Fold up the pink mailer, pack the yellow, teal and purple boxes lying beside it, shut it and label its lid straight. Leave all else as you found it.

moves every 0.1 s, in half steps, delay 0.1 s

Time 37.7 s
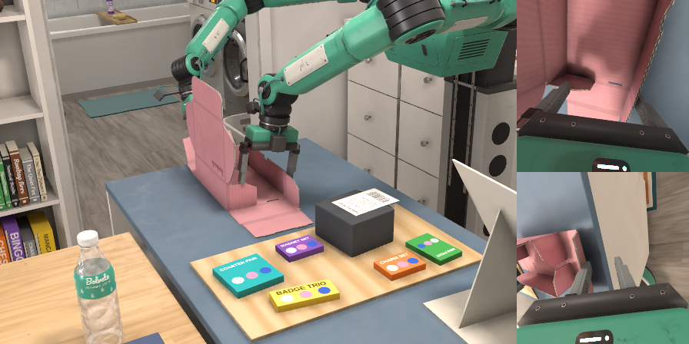C524 R453662672513588453464548580046e486577773 L496659599482598493590519538109e566557550

R525484451495500496500
R526490447491500495509
R527490445485500493500
R526486447482500491500
R526488447482500491500
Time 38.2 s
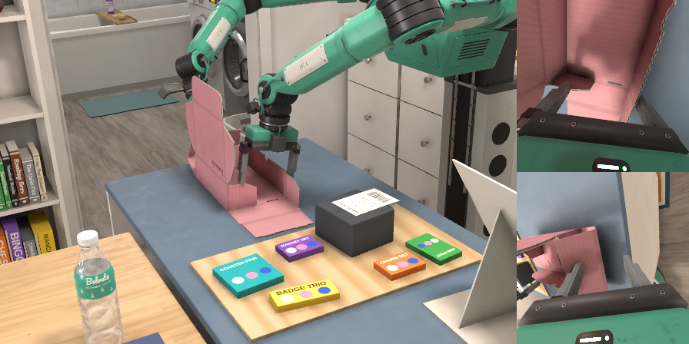C524 R458659660516583446466556576069e485580769 L496659599482598492590520538109e566557550

R526494447483500492487e495520476
R526494447486500495500
R523490450491500495485
R525490451
R520492457499500502500
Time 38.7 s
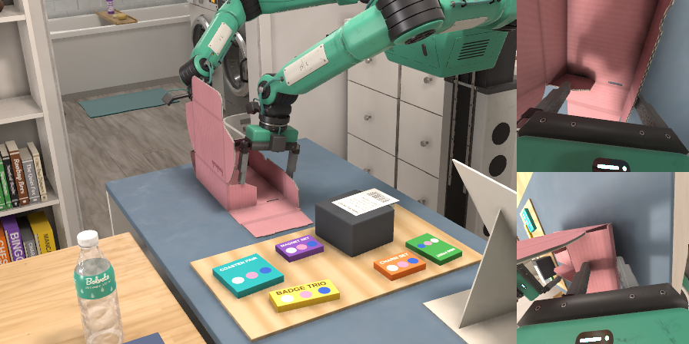C524 R464656647521575437470566569044e484583763 L495659599482598492590520538108e566557550

R514502468510502510500
R506510482518504519500
R503512490525506524500e485440451 L509518502
R502512491526508525500e487436447
R499512492526508525500e489440439
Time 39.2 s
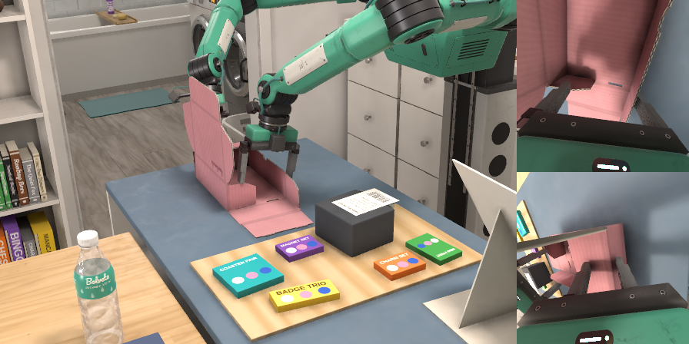C524 R466656641508585447465552578044e480571753 L495659599482598492591520537109e565557550

R498514493525508527500
R496514495521508529500
R494520495517508531500
R494518495514506534500
R494518498513506535496
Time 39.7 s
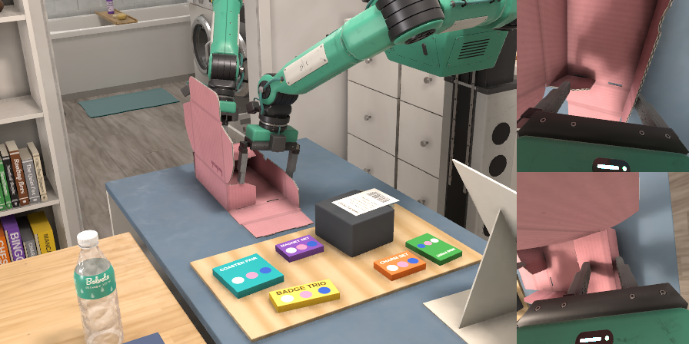C524 R465660640480592465460525588043e479561739 L495659599481598493591520537109e566557550

R493518500513506535500
R494522498512504534490
R493528500512504534493
R496532499510502530468
R491522508505502519500
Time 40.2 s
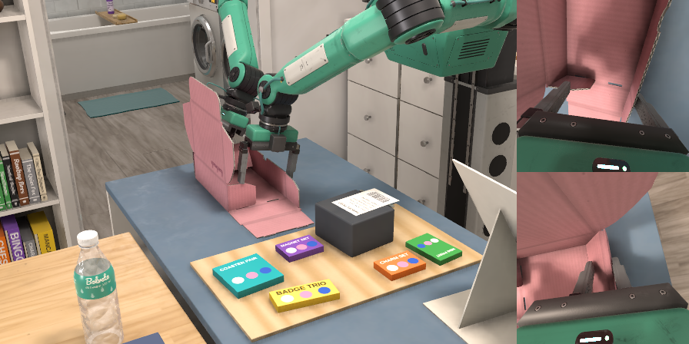C524 R464664640454585476459504591033e479563728 L495659599482598493591520537109e566557550

R492508514e498518509
R493500512e499516514
R495496509e500512507
R497490508e500504507
R497486508e500498507
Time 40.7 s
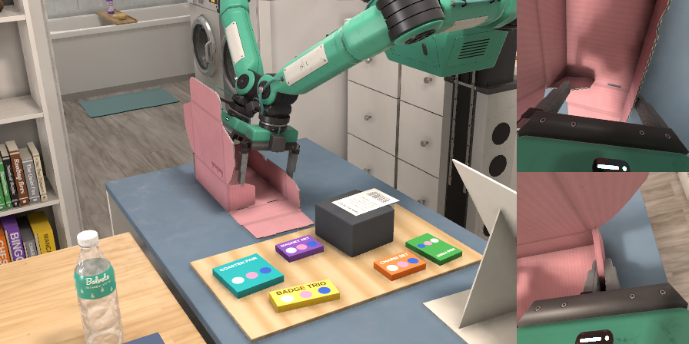C524 R463665641449583476459501591008e479566731 L495659599482598493591520537109e566557550

hold
hold
R496494505
hold
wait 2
R496512499498502499506 L510500503502500497500
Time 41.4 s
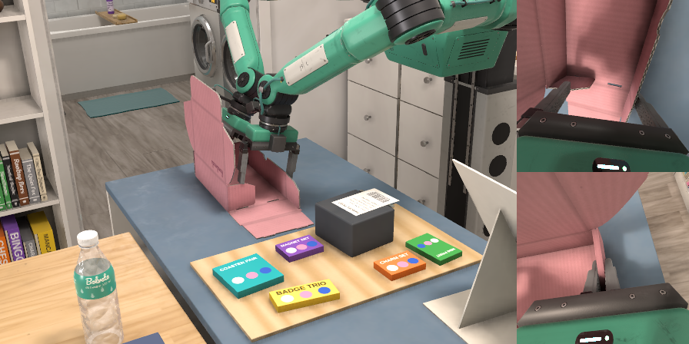C524 R463664642449583478459499591008e479566731 L495659599481598493591520537109e566557550

R495528494 L512480504500498500493
R496532495 L522458507502490501500e513474493
R500536500 L534446506504478501471e523468487
R500544500 L539462502510458503500e529478482
R499546502 L538484496512442504475e527494481
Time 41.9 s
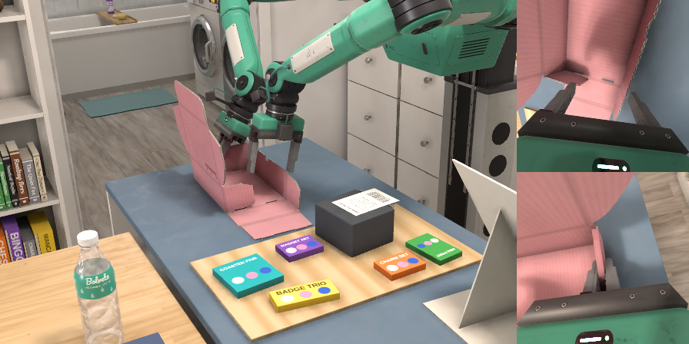C524 R463666641449583477459500591009e479569730 L501651600480598492585521548079e571551547

R499546502 L539492495514436505500e529502479
R499540504 L541492496514434505475e529506479
R499532504 L544490499512434507500e533504477
R499530504502500501500 L541494499512434507476e527508481
L537498498514434505500e526510482
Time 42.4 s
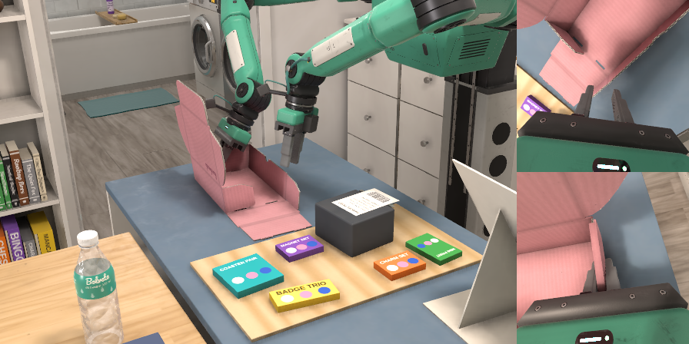C524 R463670640450583477459500591009e479571728 L512648598479597492542516589022e579552541

L532504497514434505489
L530520498512434504500
L524538495512434504500
L512566497512432507500
L502582497512438507500e492566501
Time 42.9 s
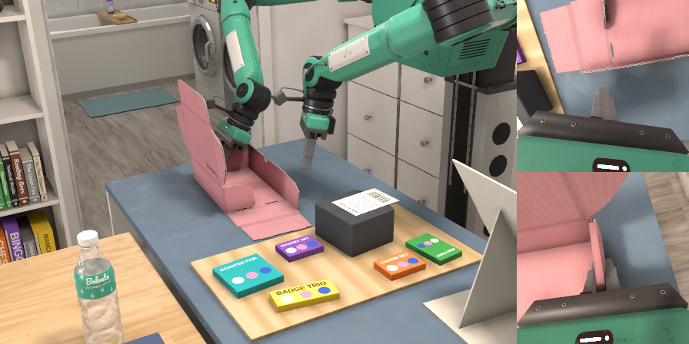C524 R463670640450583478459500591009e479571728 L520656597479597491476504597000e583561537

L498558499509462505500e493542502
L497520500504486501500
hold
hold
hold
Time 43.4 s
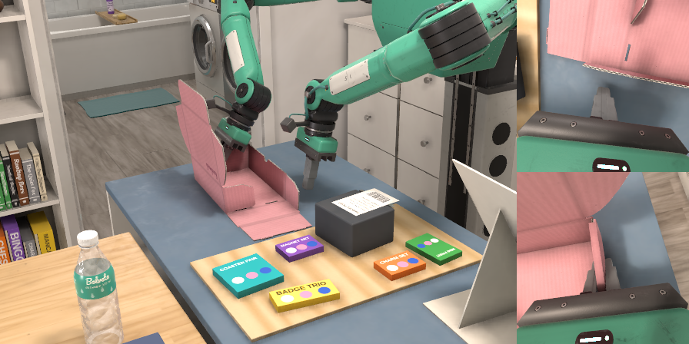C524 R463670640450583478459500591009e479571728 L520663597479597491460499591000e582566537

hold
hold
L497500500
hold
L499500502
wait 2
R499516502499500502490 L478498473
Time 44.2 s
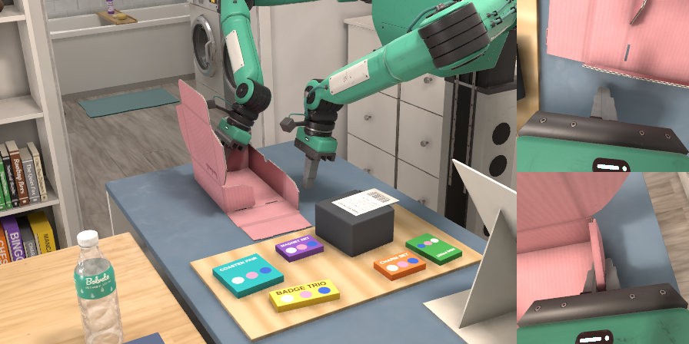C524 R463670640450584478459500591009e479571728 L519663597479597491460499591000e582566538

R501506498 L455496450
R501504498 L439496455
L431494475e468494518
L428494502499502502500
L431494528
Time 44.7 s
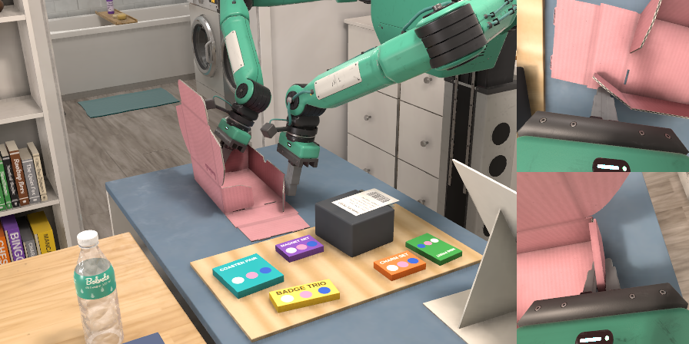C524 R463670640450584478461500592009e479571728 L505663589480598492460499592000e578565540

L445496551
L463498565
L487500576e451504538
L507502573
L512500547
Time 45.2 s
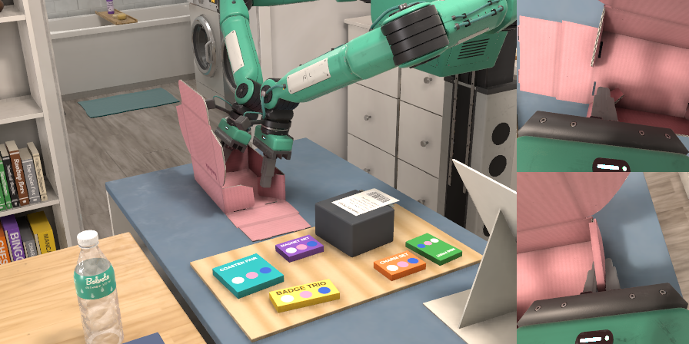C524 R463670640450584477459500591009e479571728 L496662604479597491460500592000e565567550

L507500510
L501498456
L503498411
R499504502497500500500 L517496392507500500500e569496447
R499504502493500500500 L532492396513500500500e584496441
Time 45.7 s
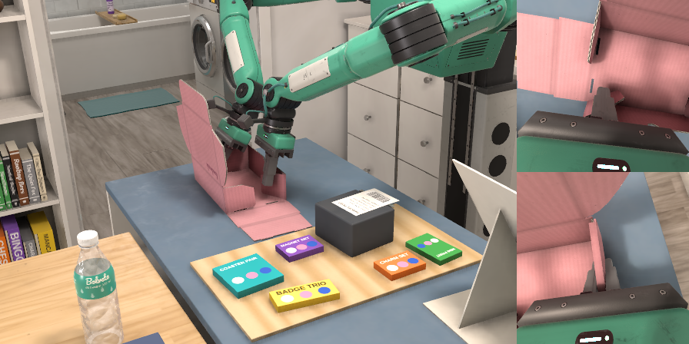C524 R463670640450584477459501591009e479570729 L497662596479597492460499592000e573566543

R499504502491500498500 L528484398522502501500e591500444
R498504503490500497500 L515480398530502503500
R498504503490500497500 L507478399534502501500
R498504503490502497500 L507480399534502501500
L506488406535502504500
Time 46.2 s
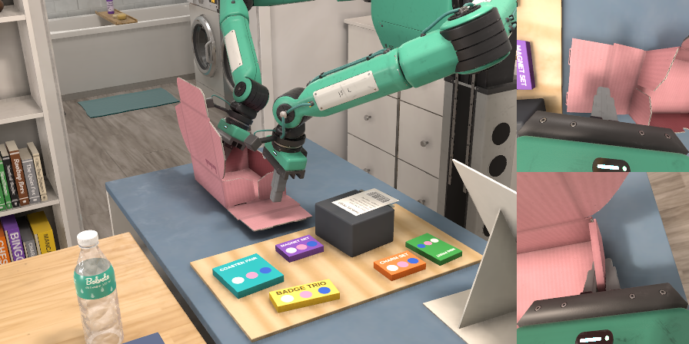C524 R463670640453583471459509591009e479572734 L501658569479596516462477589000e596569531

L506504414535502507500
L507536442531502509500
L506562472527502511500e505560504
L505548494e496540505
R499504502497500500500 L502516501505500504500
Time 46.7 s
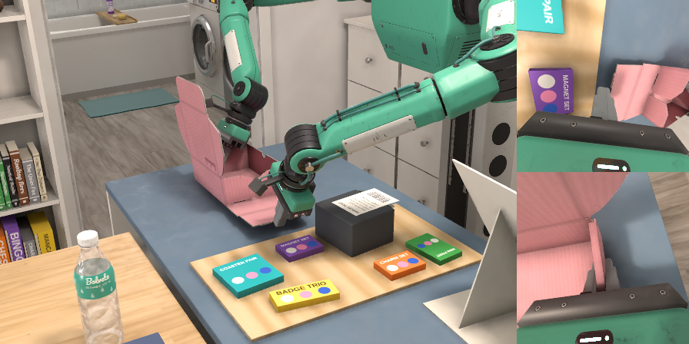C524 R463670640453583470459510591009e479572734 L502666552474587543465450580000e603582529

hold
hold
hold
hold
hold
L501498506
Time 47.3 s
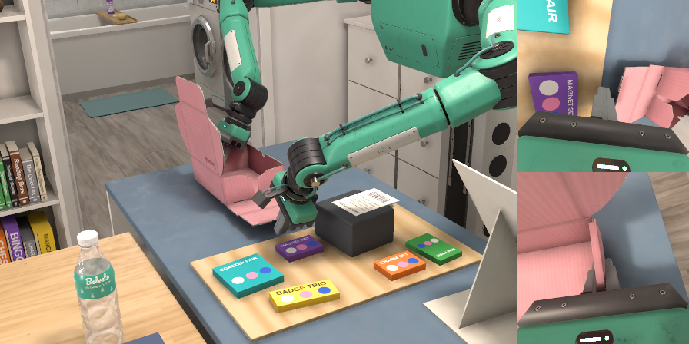C524 R463670640454583469459511591009e479572734 L502666553473586543466449579000e604582529

hold
hold
hold
L493500520498500499500
L484498538498500499525
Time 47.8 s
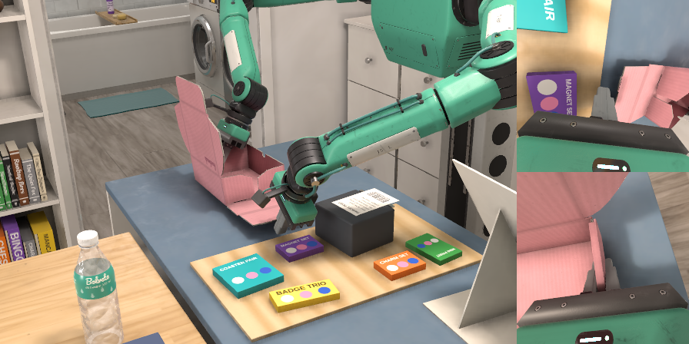C524 R463670640454583469459511591009e479572734 L502666554473586543466450579000e603582530

L481482544497500498500
R499504502499500502500 L484466538497500498540
R506504492500498503500 L478462551498502499521
R504504495505500504500 L479472550498500499516e471484508
R504504495508500506500 L478480551503500502500e474490508
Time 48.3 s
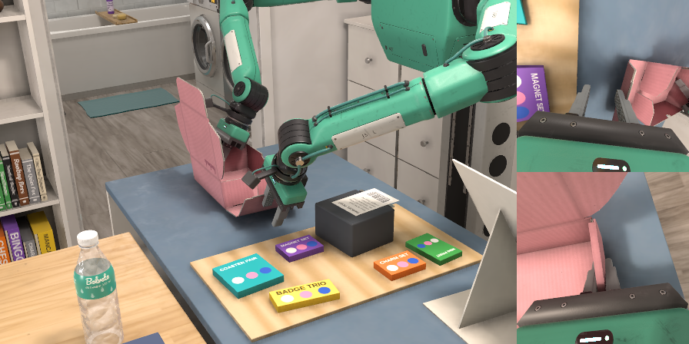C524 R462670640451584475460504592009e479571732 L497659565475587541465452580058e599578530

R504504495508498506500 L476490557509500505510
R502504497505498504500 L475490556514500505500
L475484556517500508500
L475488556518500509500
R503504500 L476492555518498509489
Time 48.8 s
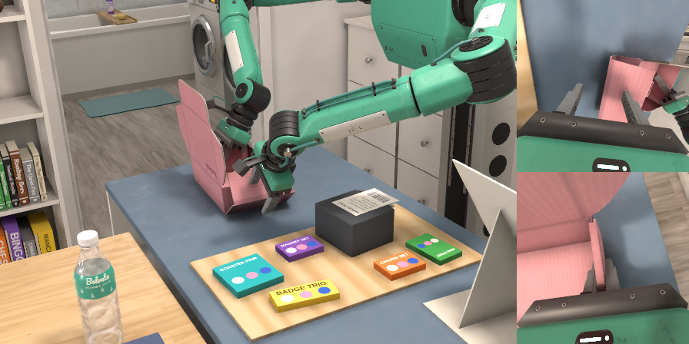C524 R463670640450584478459500591009e479571729 L491657578470580552468441574068e595582532

L476492555515498507500e477518513
L477490553509500505487
L477490553505500504500
L479494547500500500500
L486500532486498499500
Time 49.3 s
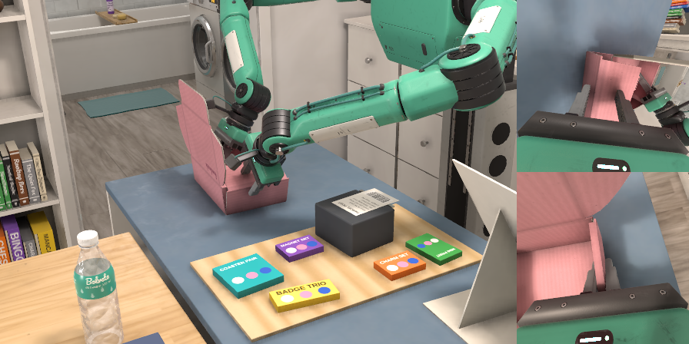C524 R463670640450584478459500591009e479570728 L485655592467575558470434569044e589584536

L493506512472494496500
L496508505467492497500e460442512
L496508502464494498500
L496508502464494498500
L497508500464492498500
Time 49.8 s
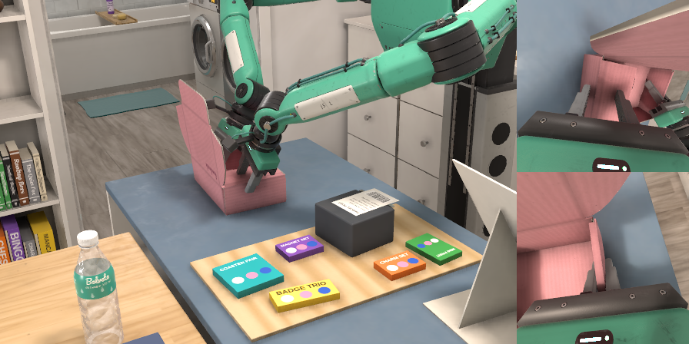C524 R463670640450584478460500591009e479571728 L484657594466589530464458584044e580570539

L497512500464492500500
L497514500465494506500
L497514500467494510500
L498514499466494512496
L497516498466494512500
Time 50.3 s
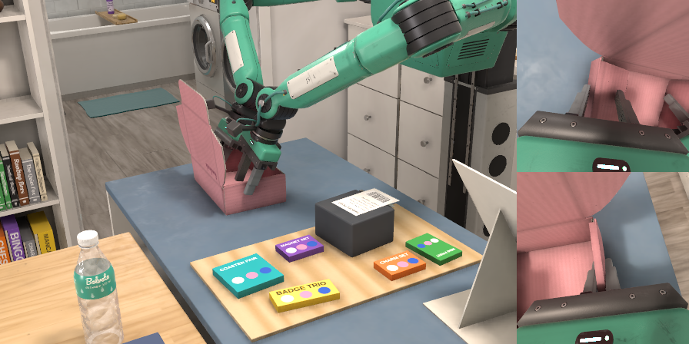C524 R463670640450584478459500591009e479571728 L483660593459591502461480590040e571561546

L497520498466496512492
L498526496466496512493
L497530498470498512490
L503522490481500508490e492534504
L508508483495500504490e515526487
